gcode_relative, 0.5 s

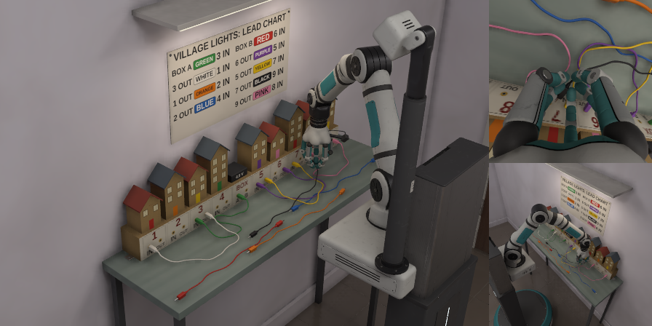R 519 -248 923, -2 3 -100, 56 83 1, 17, tips 0 -16 146, 16 -5 146, 9 13 147, -9 15 147, -16 -7 147. Base. Camera -800 1597 2229, 58 -64 -50, -74 -67 1

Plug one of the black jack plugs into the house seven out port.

G91 G1 X20.2 Y-20.5 Z-22.3 A-1.1 B-0.8 C13.8 S13.0
M100 (ring) -0.9 -2.0 0.0
M100 (little) 0.0 1.1 0.0
